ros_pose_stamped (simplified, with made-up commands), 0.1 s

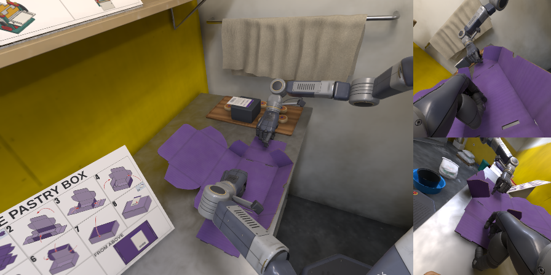R 492 -249 2, 0 13 -99, 3 99 13, 30, tips 16 16 107, 16 78 108, 6 44 74, -10 40 66, -21 39 59. L 499 33 13, 3 -34 -94, -8 94 -34, 0, tips 21 -44 80, 17 -51 125, 6 -43 75, -10 -40 66, -23 -38 60. Base. Camera 295 493 640, 45 -65 -61, -87 -49 -12
right_pose: {position: {x: 0.4925, y: -0.2493, z: 0.0023}, orientation: {x: 0.016, y: 0.998, z: 0.064, w: 0.001}}
right_gripper: {position: 0.0299}
right_thumb: {thumb_x: 0.0158, thumb_y: 0.0158, thumb_z: 0.1072}
right_index: {index_x: 0.0159, index_y: 0.0778, index_z: 0.1076}
right_middle: {middle_x: 0.0065, middle_y: 0.0437, middle_z: 0.0741}
right_ring: {ring_x: -0.0097, ring_y: 0.0403, ring_z: 0.0659}
right_little: {little_x: -0.0211, little_y: 0.0392, little_z: 0.0593}
left_pose: {position: {x: 0.4994, y: 0.0330, z: 0.0129}, orientation: {x: -0.040, y: 0.984, z: -0.172, w: 0.008}}
left_gripper: {position: 0.0000}
left_thumb: {thumb_x: 0.0210, thumb_y: -0.0439, thumb_z: 0.0804}
left_index: {index_x: 0.0167, index_y: -0.0508, index_z: 0.1253}
left_middle: {middle_x: 0.0060, middle_y: -0.0434, middle_z: 0.0747}
left_ring: {ring_x: -0.0101, ring_y: -0.0404, ring_z: 0.0665}
left_little: {little_x: -0.0226, little_y: -0.0384, little_z: 0.0598}
base: {forward: 0.0000, left: 0.0000, turn_left: 0.000}

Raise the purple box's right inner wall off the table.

right_pose: {position: {x: 0.4930, y: -0.2362, z: 0.0046}, orientation: {x: 0.016, y: 0.999, z: 0.046, w: 0.000}}
right_gripper: {position: 0.0300}
right_thumb: {thumb_x: 0.0158, thumb_y: 0.0159, thumb_z: 0.1066}
right_index: {index_x: 0.0159, index_y: 0.0776, index_z: 0.1073}
right_middle: {middle_x: 0.0062, middle_y: 0.0437, middle_z: 0.0737}
right_ring: {ring_x: -0.0098, ring_y: 0.0403, ring_z: 0.0658}
right_little: {little_x: -0.0212, little_y: 0.0393, little_z: 0.0589}
left_pose: {position: {x: 0.4963, y: 0.0348, z: -0.0050}, orientation: {x: -0.037, y: 0.987, z: -0.157, w: 0.005}}
left_thumb: {thumb_x: 0.0213, thumb_y: -0.0446, thumb_z: 0.0799}
left_index: {index_x: 0.0178, index_y: -0.0460, index_z: 0.1230}
left_middle: {middle_x: 0.0060, middle_y: -0.0434, middle_z: 0.0746}
left_ring: {ring_x: -0.0099, ring_y: -0.0400, ring_z: 0.0669}
left_little: {little_x: -0.0220, little_y: -0.0387, little_z: 0.0603}
base: {forward: 0.0001, left: 0.0000, turn_left: 0.000}
